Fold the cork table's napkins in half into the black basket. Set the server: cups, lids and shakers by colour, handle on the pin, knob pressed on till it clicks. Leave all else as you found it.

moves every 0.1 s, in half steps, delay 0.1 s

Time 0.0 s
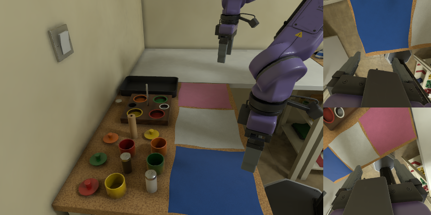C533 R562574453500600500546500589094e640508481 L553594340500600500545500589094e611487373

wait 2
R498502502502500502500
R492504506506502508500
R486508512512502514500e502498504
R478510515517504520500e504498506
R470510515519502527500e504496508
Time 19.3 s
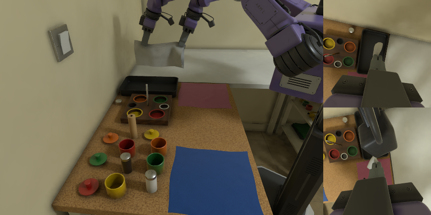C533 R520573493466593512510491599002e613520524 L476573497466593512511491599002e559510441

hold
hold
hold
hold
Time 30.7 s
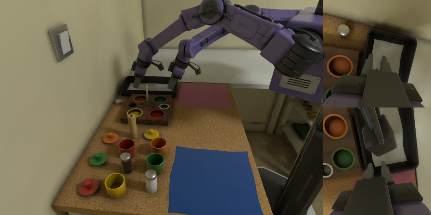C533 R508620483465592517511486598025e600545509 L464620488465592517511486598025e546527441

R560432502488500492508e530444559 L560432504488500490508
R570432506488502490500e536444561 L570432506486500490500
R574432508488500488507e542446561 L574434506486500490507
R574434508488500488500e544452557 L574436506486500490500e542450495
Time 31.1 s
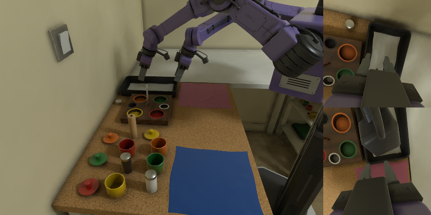C533 R519607483469595510511493599047e607534521 L475607488469595510511493599047e556515443

R570438508488500488503 L568440506488500488503e534456489
R556452504490502490500 L554450504490500490500e522466485
R540466503492500492500 L540464503492500492500e516476490
R522480503 L522480503
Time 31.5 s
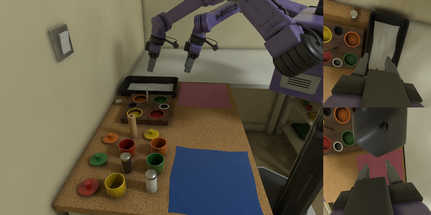C533 R530597485474597504511499599050e613528529 L486597489475597504511499599050e561509441

R510490502
hold
L500500500
hold
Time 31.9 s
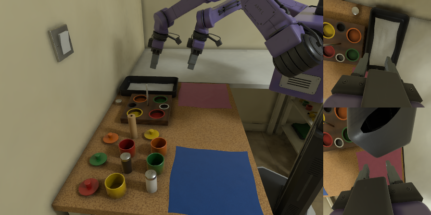C533 R532595485476597503510500599050e614527530 L488596490476597502511500599050e561508441

hold
R512506500500502498500 L512504500500500498500
R526514497500502496500 L526512497500500496500e502490492
R552526495500500492500 L550526495500500492500e504484488
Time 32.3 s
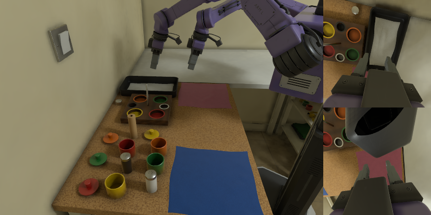C533 R533596485477597503511500599050e614527530 L489596490477597503511500599050e562508441

R572536492498500488500 L572536492500500488500e510482488
R590544491498500484500 L590544491498502486500e518482493
R598548491498500484500 L596548491498500484500e514484492
R600550491497500482500 L598550489498500484500e506486490
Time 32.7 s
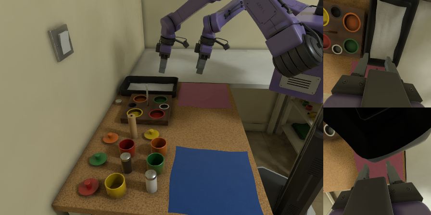C533 R545602484483598502511500599050e617526533 L500602488483598502511500599050e563505439

R600550489497500482500 L598550489497500482500
R594550489498500484500 L592548489498500484500
R588550489500500486500e515506520 L586548490498500486500
R580548492500500488500 L580548492500500488500
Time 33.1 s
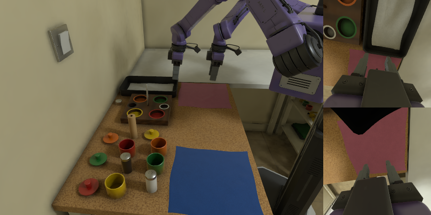C533 R563611482492600501511500599050e621526538 L518611487493600501511500599050e565503438

R574548492498500488500 L574548492500500488500
R564548492498500490500 L564548492500500490500
R554548492500500492500 L552548493498500492500e492512506
R536548495500500494500 L536548495e482516507
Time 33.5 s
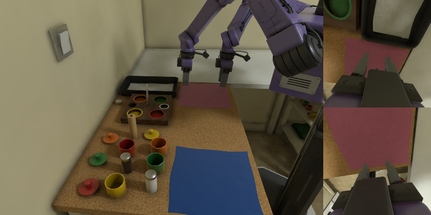C533 R574620481498600500511500599050e622528540 L529619486498600500511500599050e566504440

R522546497 L522546497500500496500
R510538498e490526502 L510540498
R504530500 L504530498
R500516500 L500516500
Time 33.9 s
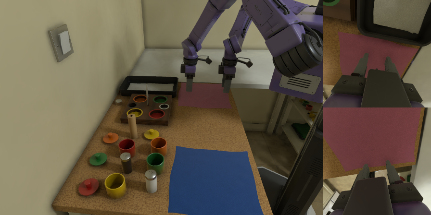C533 R577626480500600500511500599050e620531540 L532626485500600500511500599050e563507441

hold
hold
hold
R500506498 L500506500
R500512498 L500512500
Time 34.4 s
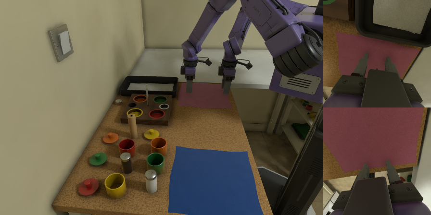C533 R577627480500600500511500599050e620532540 L532627485500600500511500599050e563508441

R500522498 L500520502
R500526498 L500526502
R500526498 L500526502
R500522498 L502524500
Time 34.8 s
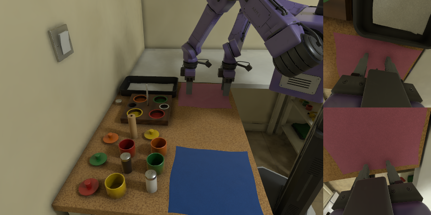C533 R577631480500600500511500599050e618534539 L532631486500600500511500599050e562510443

R500516500 L500516500
R500510500 L502510500
R500506500
L500506500
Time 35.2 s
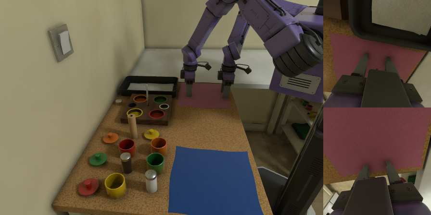C533 R577633480500600500511500599050e618535539 L532633486500600500511500599050e561511444

hold
R500506500500500500492 L500506500500500500493
hold
hold
hold
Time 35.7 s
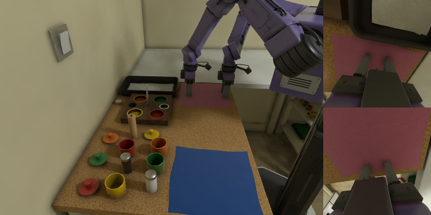C533 R577633480500600500511500599043e618535539 L532633486500600500511500599044e561511444

R500506500500500500494 L500506500500500500493
hold
hold
hold
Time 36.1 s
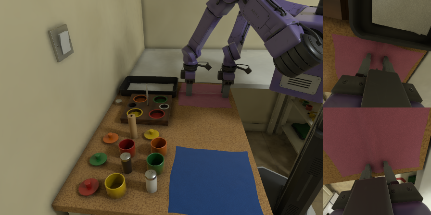C533 R577633480500600500511500599037e618535539 L532633486499600500511500599037e561511444

R500506500500500500493 L500506500500500498492
hold
hold
L500506502500500500500
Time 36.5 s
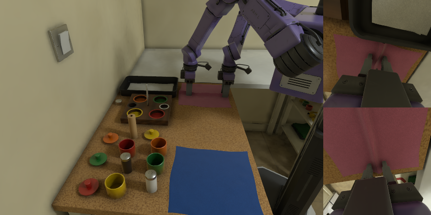C533 R577633480500600500511500599031e618535539 L532633486500600500511500599030e561512444

R500506502500500500492 L500506502500500500493
hold
hold
R500506502500500498492 L500506500500500500492
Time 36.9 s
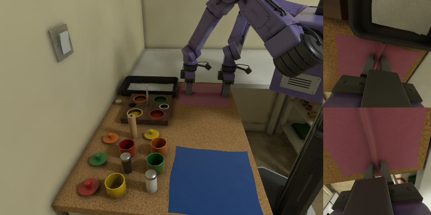C533 R577633480499600500511500599023e618535539 L532633486500600500511500599023e561512444

hold
hold
hold
R500506500500500500493 L500506500500500500493
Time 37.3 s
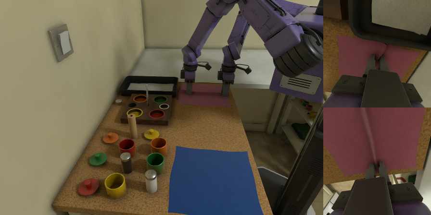C533 R577633480500600500511500599016e618535539 L532633486500600500511500599016e561512444

hold
R500506500500500500495 L500506500500500500495
hold
hold
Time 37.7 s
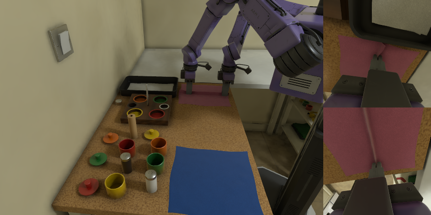C533 R577633480500600500511500599002e618535539 L532633486500600500511500599002e561511444

L500504502
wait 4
R500498502 L500498500
R500492502 L500490500
R500478500e508490506 L500476500
R502462500e512484506 L502462500
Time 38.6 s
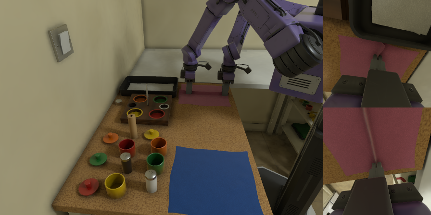C533 R576632480500600500511500599002e618534539 L532632486500600500511500599002e562510443

R502452498500502500500e514476506 L502452500500502500500
R500448500e516472506 L502448500
R498444500 L498444500
R498440502502500500500 L498442500500502500500
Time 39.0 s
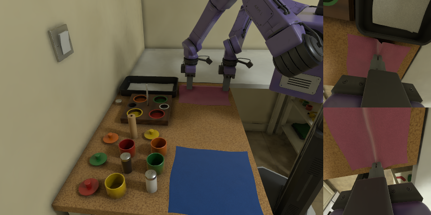C533 R577623480500600500512500599002e621530540 L532623486500600500512500599002e564505440

R498434504502500502500 L496436502502500502500
R496430506502500504500e524462501 L496430504
R496428506502500504500e526464503 L496426506504498504500
R494426508504498504500e526466501 L496424506
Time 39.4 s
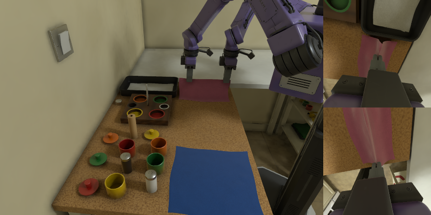C533 R576612481498600501512499599002e625523540 L531612486498600501512499599002e567499435

R494424508e526464499 L494424506504498504500
R492424508504498504500e526464497 L492426504
R488428510504498504500e522466495 L488430508504500504500
R480436517506498506500e518470493 L480436513506498506500
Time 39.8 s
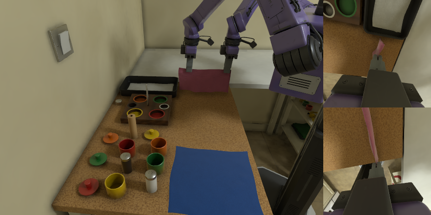C533 R575599482496600503511497599002e629517540 L530599487496600504511497599002e571494430

R465450525510498506500e506480490 L465448525508498508500
R449464535512498508500e498488488 L449462535512498510500
R435474544516498510500e490494484 L435474544514498510500
R427480548518498511500e486496484 L427482548516498512500
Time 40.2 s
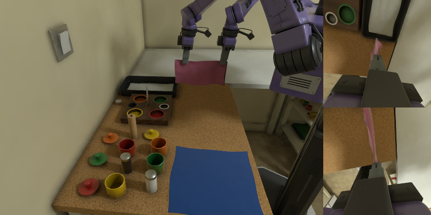C533 R567592487492599509510492599002e630514538 L523592492491599509510491599002e571494429

R423482550518498513500e482500485 L423482550518498511500
R423484550518498513500e480502485 L425484550518498513500
R423484550518498513500e480504485 L423482550520498513500
R423484550518498513500e477506483 L423484550520496513500
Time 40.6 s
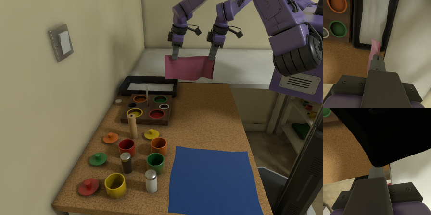C533 R555589495485597519510482598002e626514536 L510589500484597519510482598002e565497431

R421484550518498513500e477508483 L423484550520498513500
R421486550520496513500e475510481 L423486550518498513500
R423488550520496513500e473514481 L421488550520496513500
R423492550520496513500e471516481 L421492550520496513500
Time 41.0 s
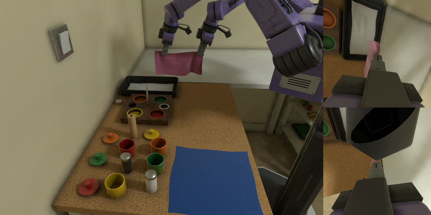C533 R541586504477593529510472596002e622516532 L497586509477593529510472596002e560503433

R421498550520496513500e469520479 L421496548522494511500
R421502550522494511500e467524477 L421500548522494511500
R421506548522494511500e465530477 L421504548522494511500
R421504548522494511500e465530475 L421506548522494513500
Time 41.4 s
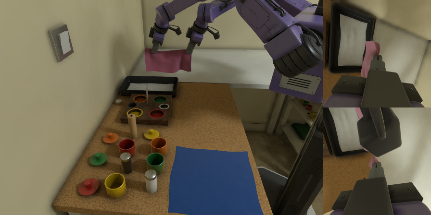C533 R528586512471587539510462592002e617520529 L484586517471587539509462592002e553511436

R421506546522494513500e465532475 L421506548522494513500
R425508546522494511500e467534473 L423508546522494511500
R433518540520494509500e467538475 L433516542520494509500
R445530536518494507500 L443528536518496507500
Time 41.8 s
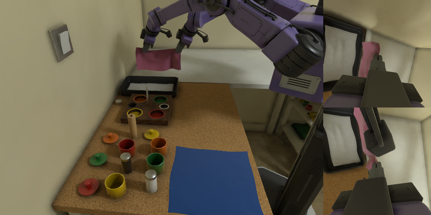C533 R515588520464580548509451587002e611526524 L471588524464580548509451587002e547522439

R461542527514496506500 L459540527514498506500
R474550517510498504500 L473548519510498504500
R488552508 L486550510
R494548500502500500500 L494548504
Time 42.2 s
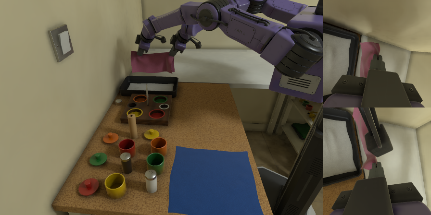C533 R510595524462575553509446584002e607532521 L466595528462576553509446584002e543532441

R500542490498500500500 L498540492498500500500
R499534478494500500500 L497532482496500500500
R499526466490500500500e494518496 L495524468492500500500
R497520456488500500500 L495518460490500502500
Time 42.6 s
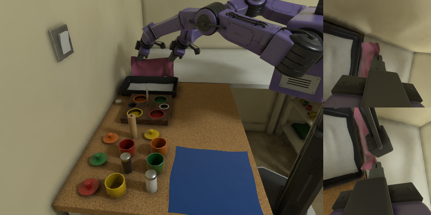C533 R509601521462577552510448585002e606535520 L465601526462577551509448585002e542534440

R497516452486500500500 L493514454486500502500
R497514450486500500500 L495512452486500500500
R497516452486500500500 L495514452486500500500
R497520454484500500500 L495518456486502500500
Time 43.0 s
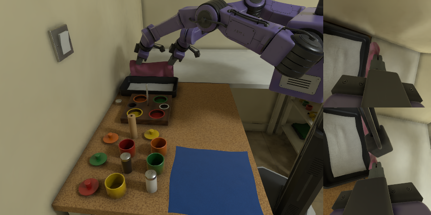C533 R508604514462580546510454588002e605537518 L465604518462580546509454588002e542530438

R497526458486500500500 L495524462486502500500
R497532462486500498500 L495530466486500500500
R497536468486502498500 L495536470486500500500
R499538470486502500500 L497538472486500500500
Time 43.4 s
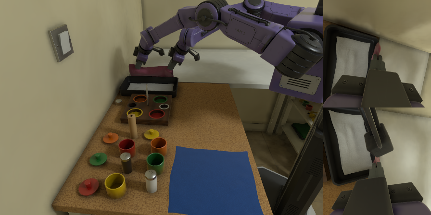C533 R508608508463584540510461592002e603539516 L464608512462584540510461592002e542530438

R499538470486500500500e496526500 L497538474488500500500
R499538472488500500500 L497536474488500500500
R497536470488500500500 L497534472488500500500
R497532470488500500500 L495532470488500500500
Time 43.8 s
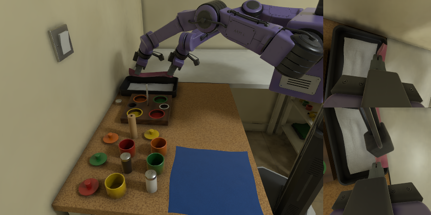C533 R507614503463586534510468594002e602544515 L463614508463586534510468594002e542533439

R499530468490500498500 L495528468490500500500
R499526468490500498500 L495526468490500498500
R497524466490500498500 L497524468492500498500
R497522466490500500500 L497524468490500498500
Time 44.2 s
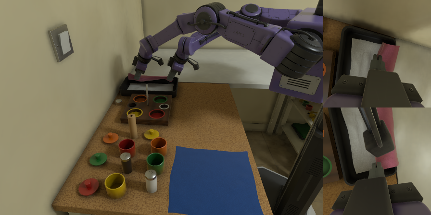C533 R507619498463589529510473596002e601547513 L463619503463589529510473596002e541534438

R497522468490500500500 L495524468490500500500
R497524466490500500500 L495524468490500500500
R497524466490500500500 L495524468490500500500
R497524468492500498500 L497524468492500500500
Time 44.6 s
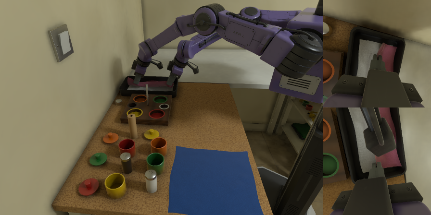C533 R506623493463590524510478597002e601549511 L462623498464590524510478597002e541534438

R497524468492500498500 L497524468492500500500
R497520470492500498500 L497522470492500500500
R499516476492502500500 L497516476
R499512482 L497512482494500500500
